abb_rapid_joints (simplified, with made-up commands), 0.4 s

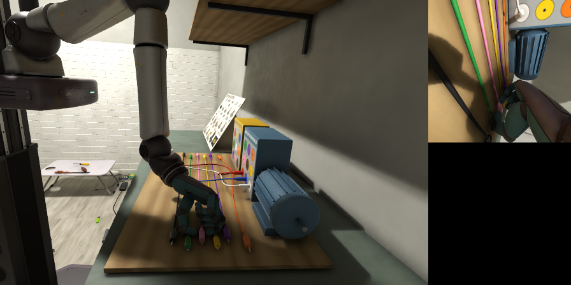R joints 14 75 -4 99 22 -51 -60, 545 -246 835, 9 -74 -66, 99 11 0, 8, tips 17 30 107, 18 64 108, 6 43 74, -10 40 66, -22 39 59. Torso joints 827. Base. Camera 557 -652 1154, 0 97 -26, 100 1 6
MoveAbsJ [14.1,75.3,-4.3,99.3,22.0,-51.5,-59.5], v10, fine, tool0;
g_MoveTo 8.4;
Set_thumb [17.3,30.2,106.7];
Set_index [17.6,63.6,108.3];
Set_middle [6.2,43.4,73.8];
Set_ring [-10.0,40.3,65.8];
Set_little [-21.6,39.0,59.4];
Set_torso [826.8];
Set_base [0.0,0.0,0.0];

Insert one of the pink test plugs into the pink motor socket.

MoveAbsJ [14.1,75.4,-4.4,99.2,22.0,-51.5,-59.5], v10, fine, tool0;
g_MoveTo 1.5;
Set_thumb [17.9,34.8,106.4];
Set_index [18.6,57.6,108.3];
Set_middle [6.1,43.5,74.0];
Set_ring [-10.0,40.4,65.3];
Set_little [-20.9,38.8,59.1];
